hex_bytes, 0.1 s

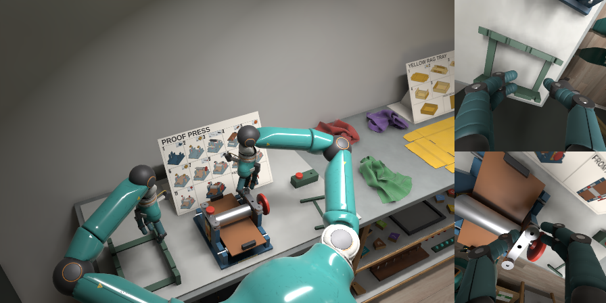R 63 1012 1048, -1 100 2, 46 -1 89, 34, tips 0 -26 146, 12 25 147, -12 25 147. L -232 996 833, 1 100 -1, 70 -1 -71, 42, tips 0 30 146, 12 -29 146, -12 -29 146. Base. Camera 1177, 0 63 78, 100 0 0

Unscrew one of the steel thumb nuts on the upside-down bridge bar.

8008008008017FFAD9BA3800800800800800800800800800800800800800800800AA9800800800800800800800800800800800800
